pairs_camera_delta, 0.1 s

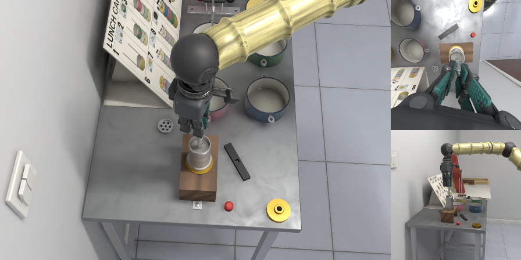R -3 -12 1026, -1 47 88, -37 81 -44, 11. Base. Camera 1157, 1 -47 -88

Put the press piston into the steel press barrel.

position x=+0 y=+13 z=+25 rotation rx=-0.2 ry=+0.0 rz=+0.1 grip=-11 | base forward=+0 left=+0 turn_left=+0.0
